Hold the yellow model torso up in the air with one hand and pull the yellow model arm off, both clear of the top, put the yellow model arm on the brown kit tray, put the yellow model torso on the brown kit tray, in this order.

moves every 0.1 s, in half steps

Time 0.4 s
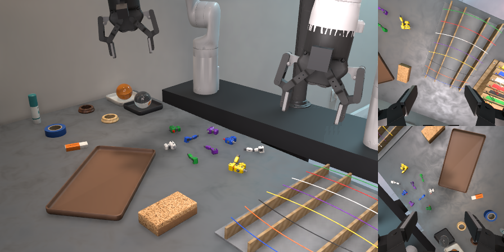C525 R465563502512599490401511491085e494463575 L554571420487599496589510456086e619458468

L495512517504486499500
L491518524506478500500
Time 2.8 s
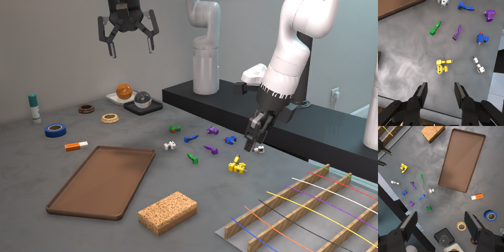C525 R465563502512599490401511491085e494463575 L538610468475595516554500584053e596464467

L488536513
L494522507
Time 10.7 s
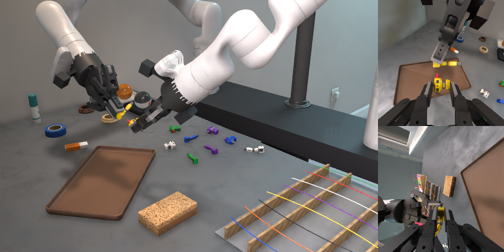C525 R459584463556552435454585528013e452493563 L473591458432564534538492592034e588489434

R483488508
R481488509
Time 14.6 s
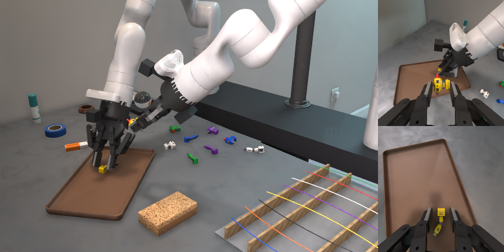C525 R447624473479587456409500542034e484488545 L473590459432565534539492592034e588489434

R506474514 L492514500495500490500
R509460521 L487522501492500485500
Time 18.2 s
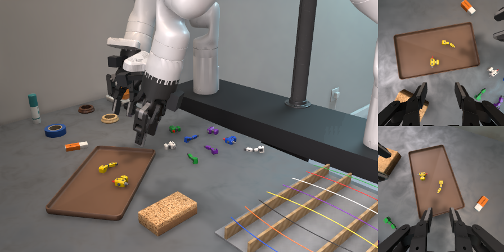C525 R457598496479587456409500542034e499465570 L475598458471595510534500594054e562483476

L499500502
L499502502500502500500
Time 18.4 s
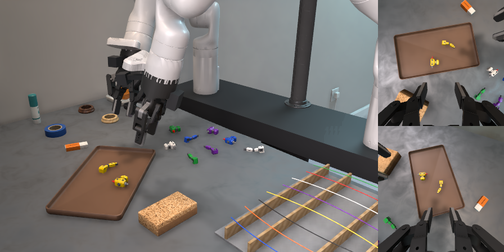C525 R457598496479587456409500542034e499465570 L475598458472595510534500594054e561483476

L500500500
hold
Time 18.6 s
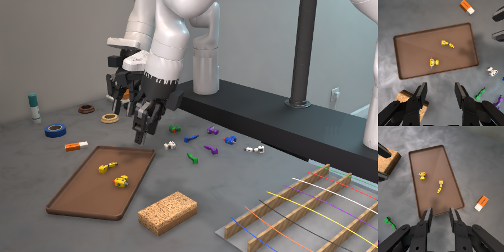C525 R457598496479587456409500542034e499465570 L475598458472595510534500594054e561483476

hold
hold
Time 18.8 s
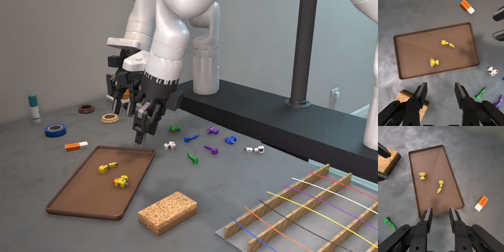C525 R457598496479587456409500542034e499464570 L476598458472595510534500594054e562483476

hold
hold
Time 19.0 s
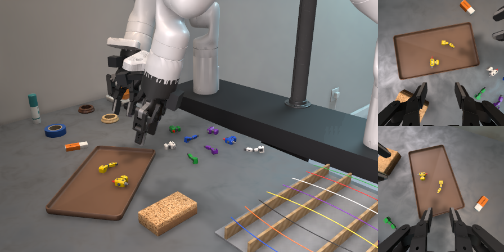C525 R457598496479587456409500542034e499464570 L475598458472595510534500594054e562483476

hold
hold
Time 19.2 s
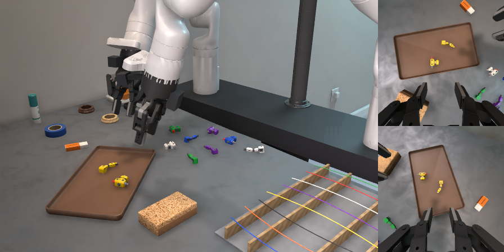C525 R457598496479587456409500542034e499465570 L475598458472595510534500594054e562483476

hold
hold
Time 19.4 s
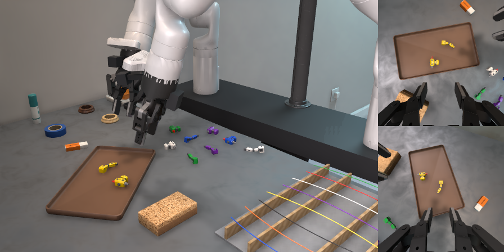C525 R457598496479587456409500542034e499465570 L475598458472595510534500594054e562483476

done
